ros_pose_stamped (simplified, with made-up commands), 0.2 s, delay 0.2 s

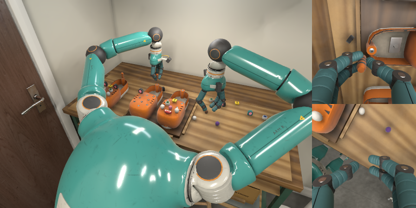R 379 -100 190, 0 0 -100, 74 -68 0, 16, tips 0 -17 145, 12 16 146, -12 16 147. L 537 269 128, 1 0 -100, -99 -15 -1, 3, tips 0 11 145, 12 -10 146, -12 -10 146. Base. Camera -213 -284 678, 62 47 -62, 58 -81 -3
right_pose: {position: {x: 0.3790, y: -0.1004, z: 0.1896}, orientation: {x: 0.915, y: 0.403, z: 0.002, w: 0.001}}
right_gripper: {position: 0.0165}
right_thumb: {thumb_x: 0.0000, thumb_y: -0.0175, thumb_z: 0.1453}
right_index: {index_x: 0.0115, index_y: 0.0158, index_z: 0.1462}
right_middle: {middle_x: -0.0115, middle_y: 0.0164, middle_z: 0.1469}
left_pose: {position: {x: 0.5369, y: 0.2693, z: 0.1277}, orientation: {x: -0.757, y: 0.653, z: -0.001, w: 0.003}}
left_gripper: {position: 0.0035}
left_thumb: {thumb_x: 0.0000, thumb_y: 0.0108, thumb_z: 0.1447}
left_index: {index_x: 0.0115, index_y: -0.0096, index_z: 0.1464}
left_middle: {middle_x: -0.0115, middle_y: -0.0100, middle_z: 0.1462}
base: {forward: 0.0000, left: 0.0000, turn_left: 0.000}

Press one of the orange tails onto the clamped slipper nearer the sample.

right_pose: {position: {x: 0.3793, y: -0.1005, z: 0.1895}, orientation: {x: 0.915, y: 0.403, z: 0.002, w: 0.001}}
right_thumb: {thumb_x: 0.0000, thumb_y: -0.0176, thumb_z: 0.1452}
right_index: {index_x: 0.0115, index_y: 0.0155, index_z: 0.1461}
right_middle: {middle_x: -0.0115, middle_y: 0.0165, middle_z: 0.1469}
left_pose: {position: {x: 0.5199, y: 0.2629, z: 0.1448}, orientation: {x: -0.741, y: 0.672, z: 0.002, w: 0.001}}
left_gripper: {position: 0.0000}
left_thumb: {thumb_x: 0.0000, thumb_y: 0.0015, thumb_z: 0.1407}
left_index: {index_x: 0.0115, index_y: -0.0023, index_z: 0.1437}
left_middle: {middle_x: -0.0115, middle_y: -0.0032, middle_z: 0.1437}
